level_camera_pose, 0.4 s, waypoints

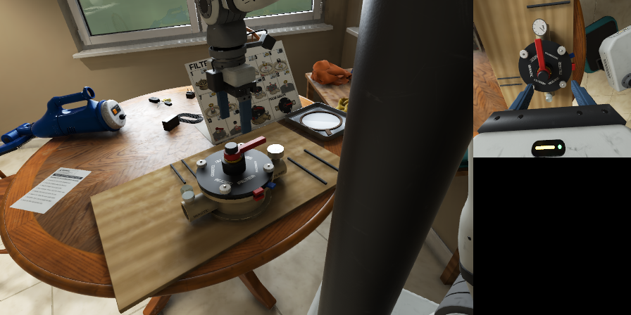R -30 270 529, -1 100 0, 53 1 -85, 77. Base. Camera 529, -6 57 82, 100 10 0
R492567382499600500553501415077 B500500500

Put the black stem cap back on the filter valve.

R499562374499600500552501414080
